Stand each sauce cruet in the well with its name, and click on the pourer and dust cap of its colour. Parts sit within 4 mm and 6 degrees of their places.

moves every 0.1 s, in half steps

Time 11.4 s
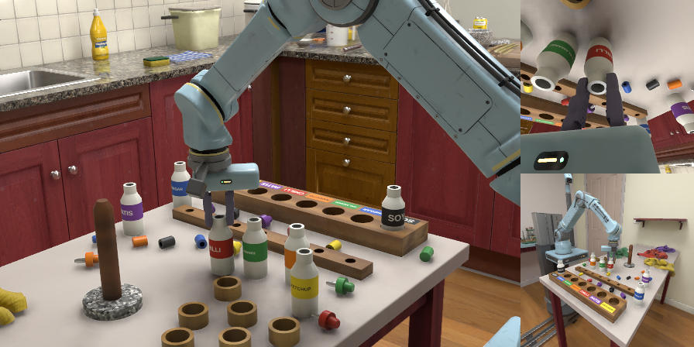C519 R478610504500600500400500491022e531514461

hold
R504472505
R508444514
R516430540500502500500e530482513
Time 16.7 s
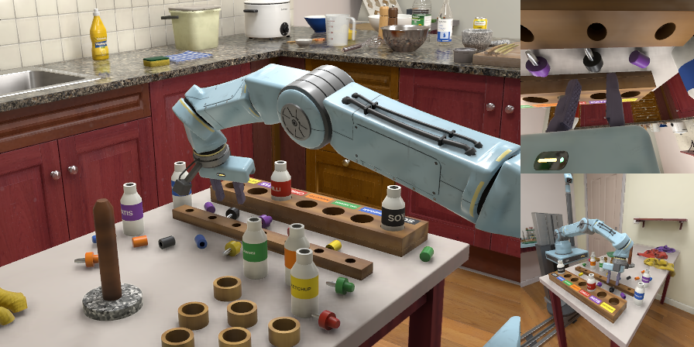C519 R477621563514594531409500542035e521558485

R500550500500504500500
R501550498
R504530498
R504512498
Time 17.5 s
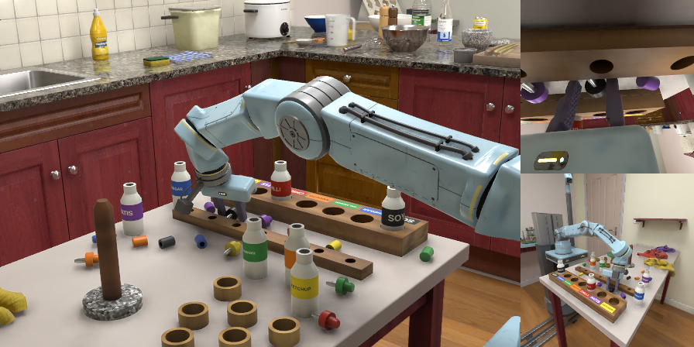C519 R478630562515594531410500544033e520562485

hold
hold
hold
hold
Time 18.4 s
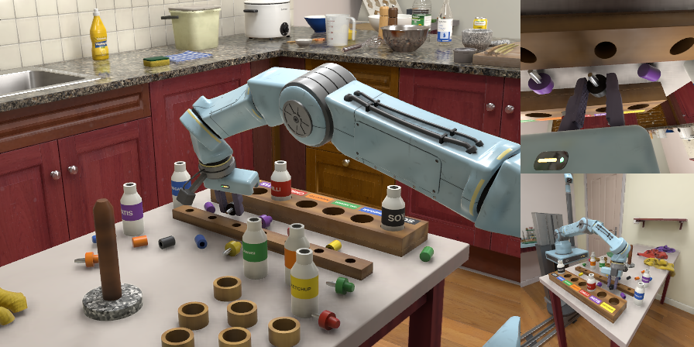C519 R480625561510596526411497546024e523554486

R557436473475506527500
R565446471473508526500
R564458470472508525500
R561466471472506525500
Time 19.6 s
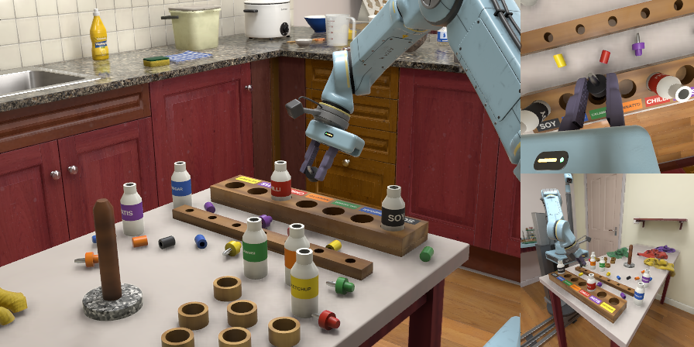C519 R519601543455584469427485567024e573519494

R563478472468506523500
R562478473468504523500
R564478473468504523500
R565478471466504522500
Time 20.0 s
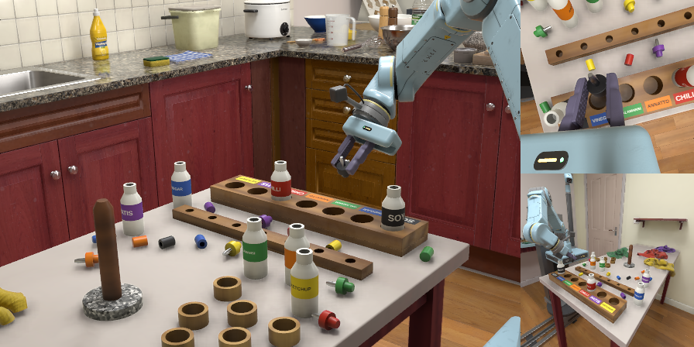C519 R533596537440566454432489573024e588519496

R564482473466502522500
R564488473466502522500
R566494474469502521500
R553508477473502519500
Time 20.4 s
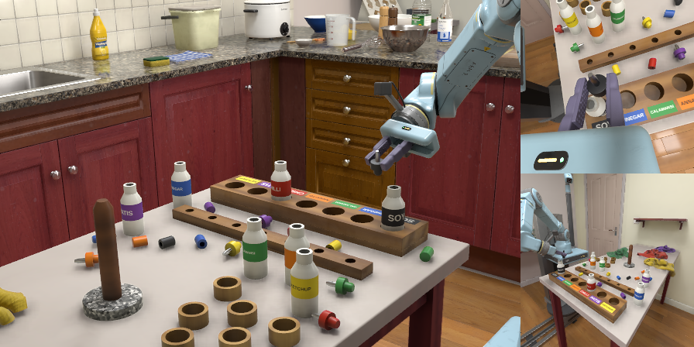C519 R547593531430542442435496576024e602522498

R534518485478502515500
R516516493485500510500
hold
hold
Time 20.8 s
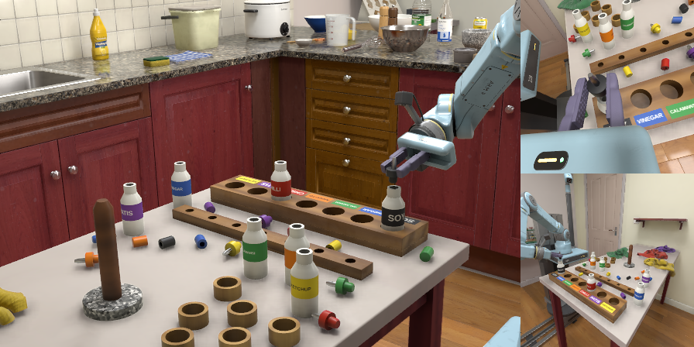C519 R552596529427530439436499577024e607527501

hold
R503510502500500496500
R505518503499500495500
R502524504498500496500
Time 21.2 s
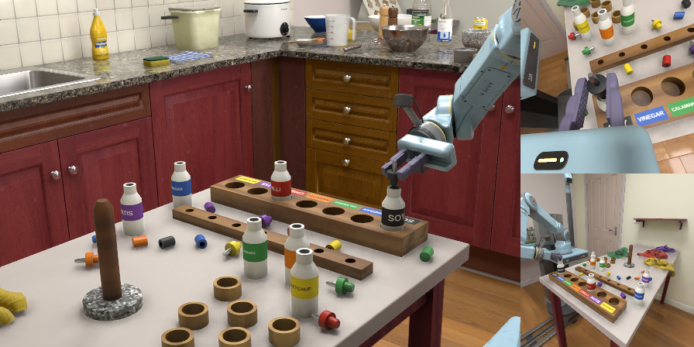C519 R552598529428532439436501576024e607528501

R501526503
R500524500
R500522500
R502518501
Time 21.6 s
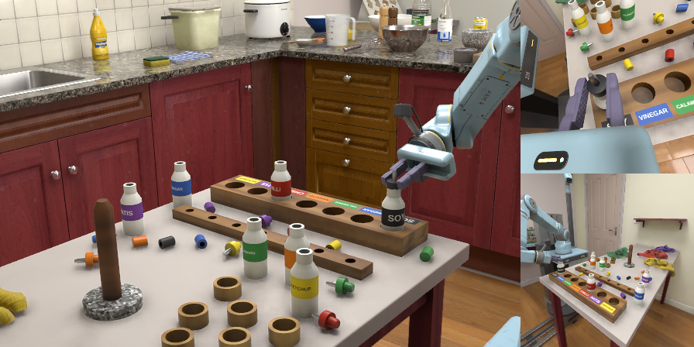C519 R552601530428531438436502577024e607531503

hold
R501512498
R501506498
hold
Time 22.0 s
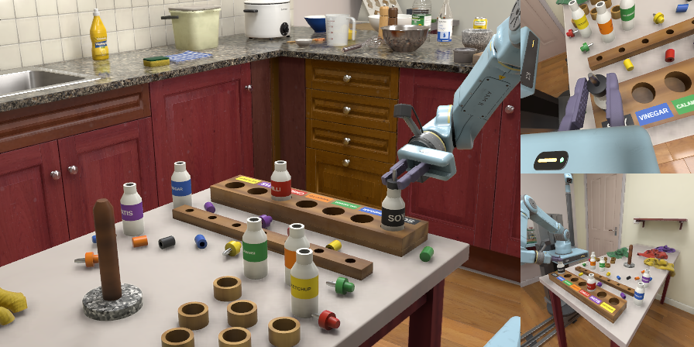C519 R552601530428531438436503577024e607531503

R500506500
hold
hold
R500500500500500500500
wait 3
R500500500500500500513
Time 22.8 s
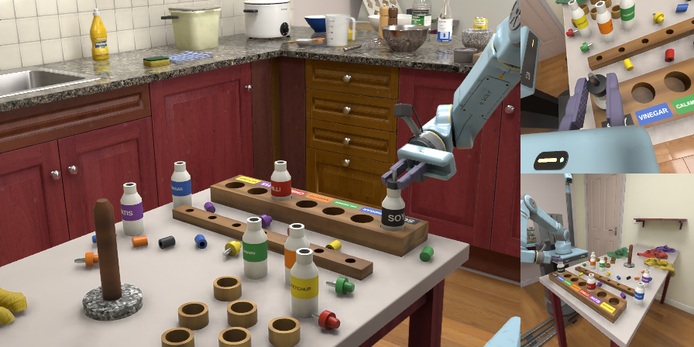C519 R552601530428531438436502577024e607531503

hold
hold
hold
hold
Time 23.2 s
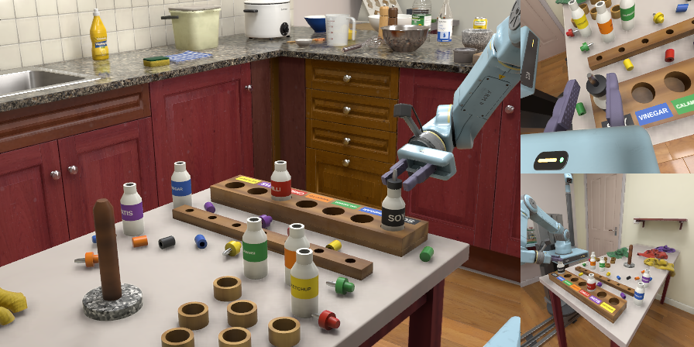C519 R552601530428531438436502577037e607531503

R499488502501500498500
R498472503503500499475
R503474499
R513488494
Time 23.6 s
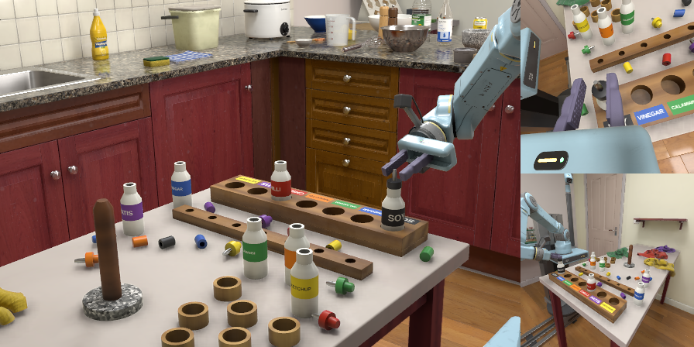C519 R553597530428532439436502577022e607528501

R511500493
R505504496
R500510500
R500514500
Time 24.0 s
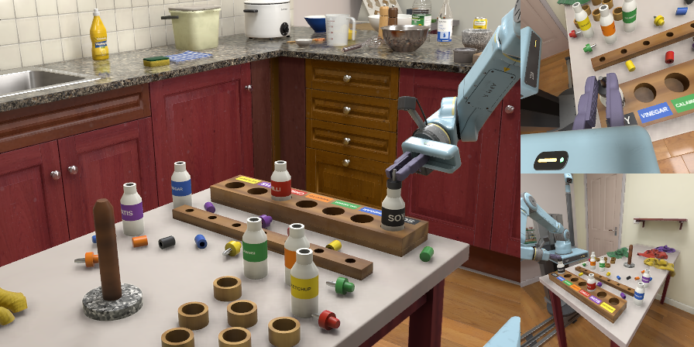C519 R554598529428532439436502577012e608528501

R500516500
R500520500
R500522500
hold
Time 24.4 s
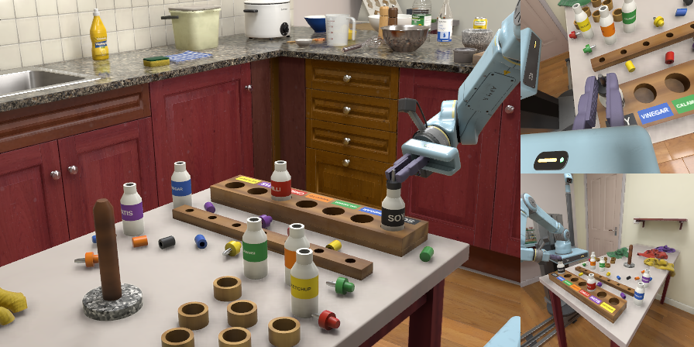C519 R554599529427530439436502577012e608529502

R500510500
R502496501
R500494500
hold
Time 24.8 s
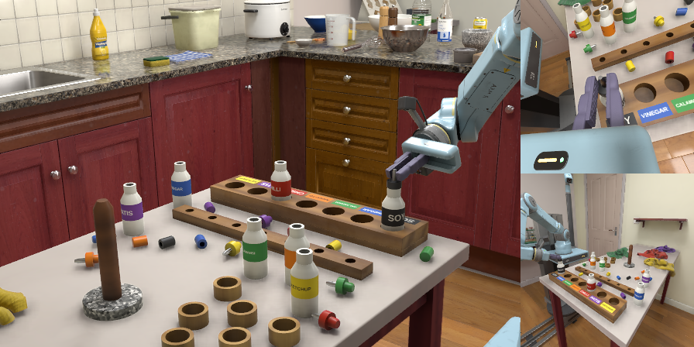C519 R554598529428531439436502577012e608528501

hold
hold
R500508500
R500516500
R500518500
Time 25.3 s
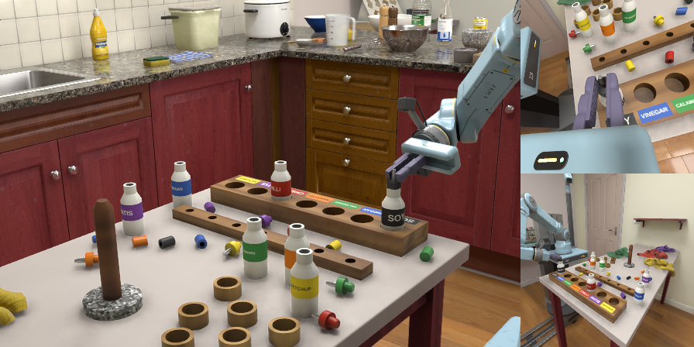C519 R554599529427531439436502577012e607529501

R501522498
R502526501
R502524501
R502508501
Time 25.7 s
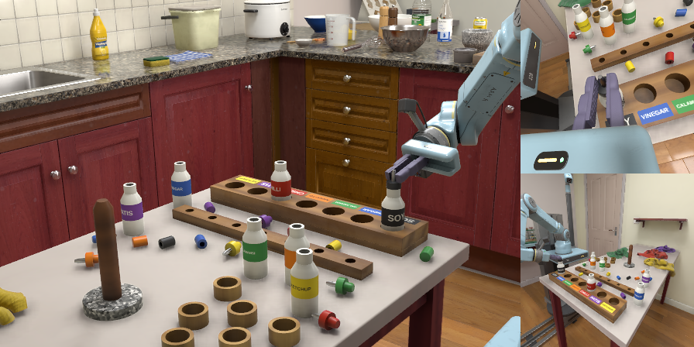C519 R554599529427530438436502577012e608530502

R501494498
R501492498
hold
hold
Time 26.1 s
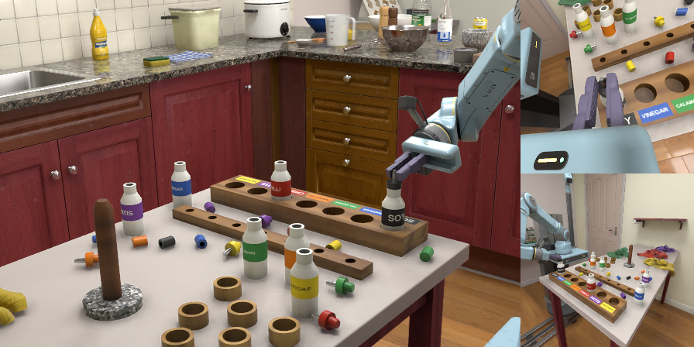C519 R554598529428532439436502577012e607528501

hold
R500500500500500500508
hold
hold
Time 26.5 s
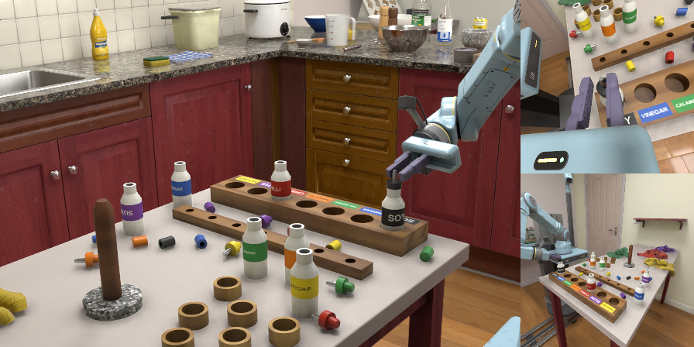C519 R554598529428532439436502577020e607528501

hold
R501488505502502497500
R508470514505504491500
R502456501508506486500
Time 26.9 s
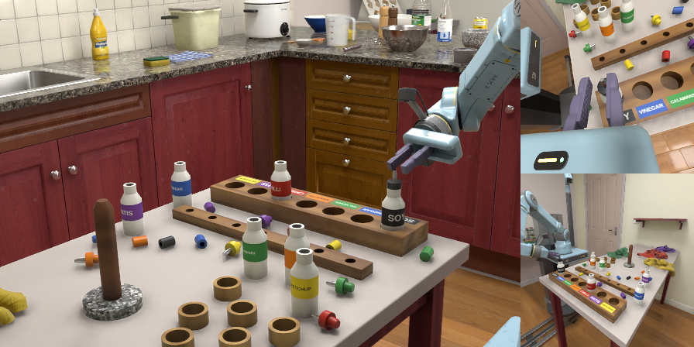C519 R555594531428536441437503578020e607525499

R486452469507508483500
R464468435510510483500
R449496420511510481500
R441516415510510483516
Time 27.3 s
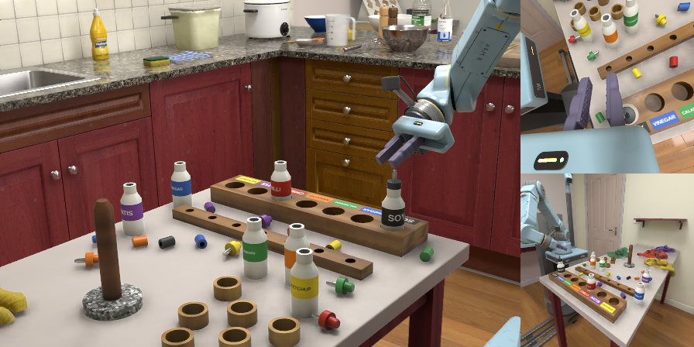C519 R546589516430550449444505583020e599509487

R437524413510510483500
R442524413510512483500
R440524412510512483500e458456441
R439522414512512484500
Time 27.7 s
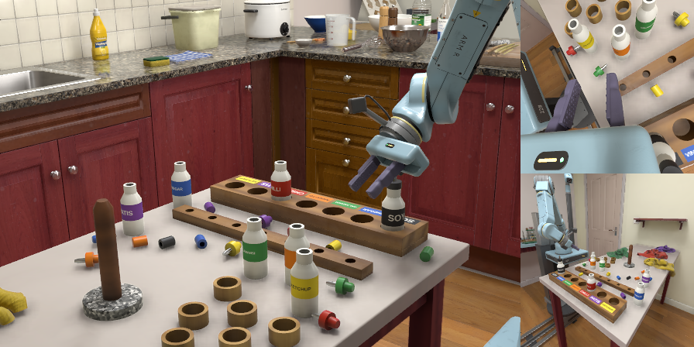C519 R533595497433562460452505588036e588498474

R437522413512512484500
R441524415512512484500
R446524422511514485500
R452522435511512485500
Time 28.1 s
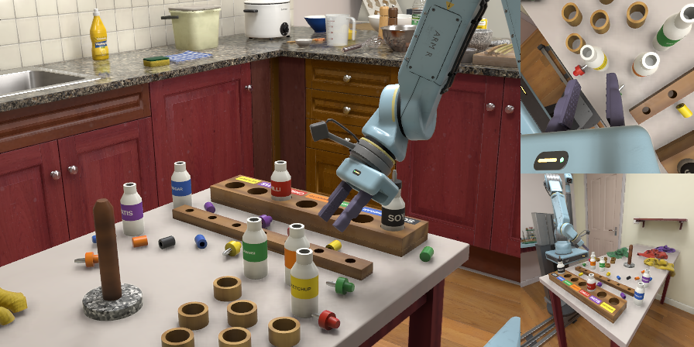C519 R520600479437572472461502592036e579492463

R463522456510510487500
R476518474507508492500
hold
R498500499
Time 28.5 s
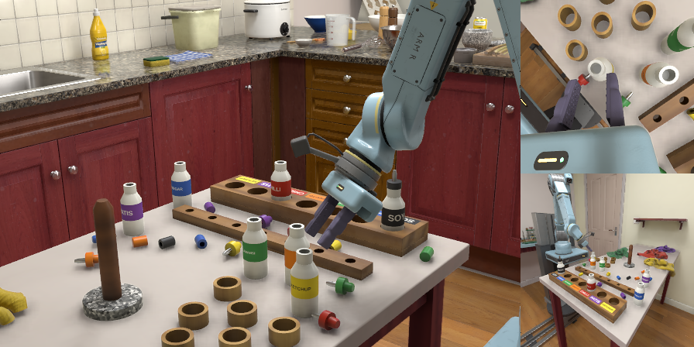C519 R516603475440576478465500594036e574491459

R500498500500500500500
R500500500
R492510498
R478528494
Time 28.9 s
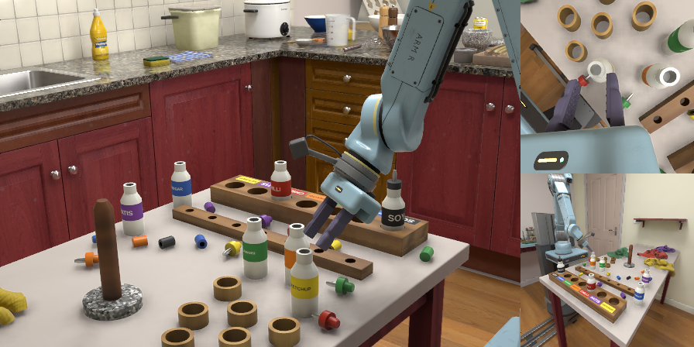C519 R515604474439576478465500594036e574491460

R474534489
R482528487
R490516490
R496506495
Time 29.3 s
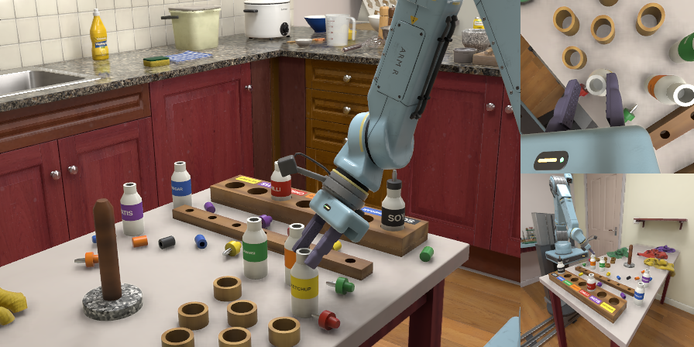C519 R511609472440576478465500594036e570495465

hold
hold
R500500500500500500464
hold
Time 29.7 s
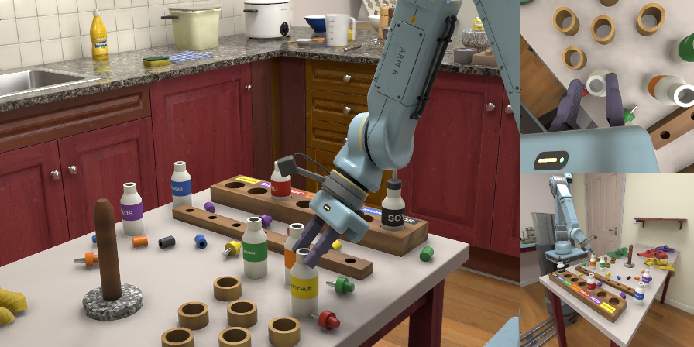C519 R511609472439576478465500594028e569495465

hold
hold
hold
hold
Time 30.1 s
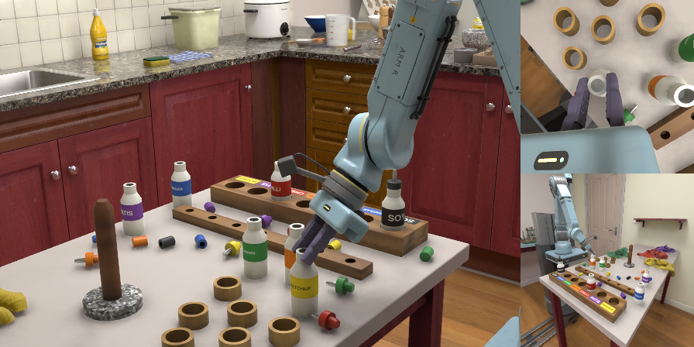C519 R511609472440576478465500594022e569495465

hold
hold
R517478507501506498500
R535454520500512496500
R546434536500516496500
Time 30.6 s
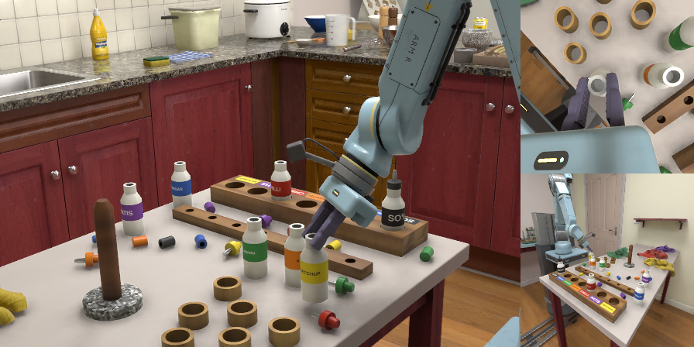C519 R516603475440578481471500596022e573491459

R547428555500518496500
R537430575500518496500
R522442589501518498500
R500462599501518498500
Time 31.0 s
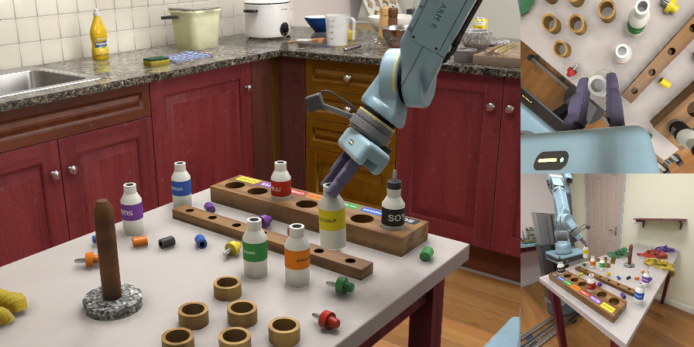C519 R523589492440579490484501599022e579486450

R485476605501520498500
R471492601501518498500
R463502603501518498500
R457508602501520498500e472534560
